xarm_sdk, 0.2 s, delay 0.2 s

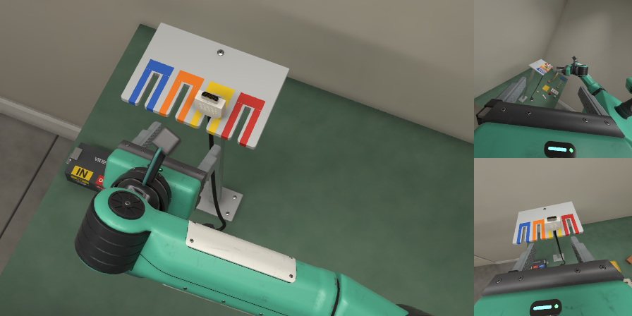R 538 -140 590, 84 -1 -54, -1 -100 0, 73. L 473 333 794, 29 -93 -22, -90 -34 27, 110. Camera 126 -340 1503, 41 13 -90, 37 -93 4
right.set_servo_cartesian([538.2, -140.5, 590.0, -179.9, -57.3, -0.5])
right.set_gripper_position(565)
left.set_servo_cartesian([472.6, 333.3, 793.6, 129.4, -69.6, -20.4])
left.set_gripper_position(850)

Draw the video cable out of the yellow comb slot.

right.set_servo_cartesian([539.7, -137.0, 585.3, -179.9, -57.0, -1.2])
left.set_servo_cartesian([472.4, 332.5, 793.8, 129.7, -69.6, -20.7])
